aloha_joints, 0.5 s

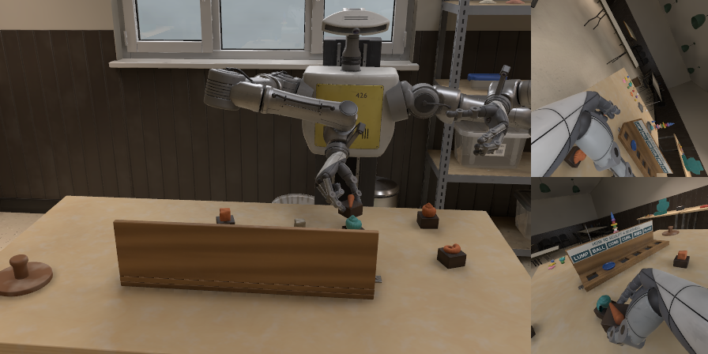R joints 96 40 -83 117 -137 88 -14, 605 19 66, 50 53 -69, 69 -72 -5, 24, tips 14 20 134, 16 75 136, 7 47 72, -11 44 64. L joints 5 81 20 124 -97 43 -60, 536 290 258, 48 -88 -6, -79 -46 41, 104, tips 9 10 133, 25 -112 135, 6 -113 135, -11 -113 131. Torso joints 550. Base. Camera 1819 17 601, -92 -16 -36, -17 99 -1
[0.087, 1.417, 0.340, 2.165, -1.690, 0.752, -1.048, 1.00, 0.009, 0.010, 0.133, 0.025, -0.112, 0.135, 0.006, -0.113, 0.135, -0.011, -0.113, 0.131, 1.680, 0.691, -1.457, 2.048, -2.386, 1.544, -0.239, 0.24, 0.014, 0.020, 0.134, 0.016, 0.075, 0.136, 0.007, 0.047, 0.072, -0.011, 0.044, 0.064, 0.550, 0.000, 0.000, 0.000]

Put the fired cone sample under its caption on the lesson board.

[0.085, 1.415, 0.341, 2.164, -1.689, 0.751, -1.052, 1.00, 0.009, 0.010, 0.133, 0.025, -0.112, 0.135, 0.006, -0.113, 0.135, -0.011, -0.113, 0.131, 1.652, 0.822, -1.436, 1.816, -2.230, 1.502, -0.350, 0.09, 0.014, 0.037, 0.131, 0.018, 0.059, 0.131, 0.007, 0.048, 0.068, -0.011, 0.046, 0.060, 0.551, 0.000, 0.000, 0.000]
